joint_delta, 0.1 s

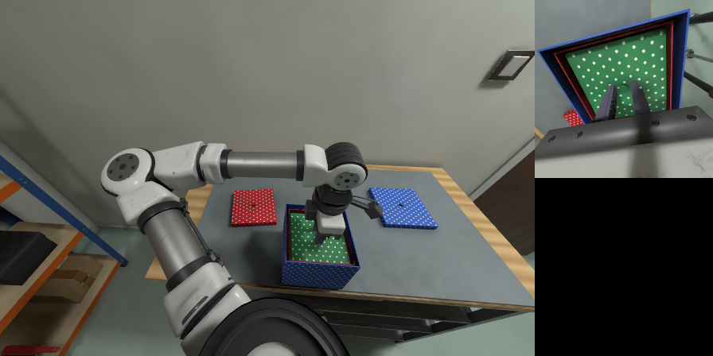R joints -52 100 72 141 70 93 -1, 512 -102 152, 1 0 -100, -100 -1 -1, 24. Torso joints 611. Base. Camera 252 6 586, 72 6 -69, 8 -100 0

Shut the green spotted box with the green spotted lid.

R500501500500499501500504 B500500500
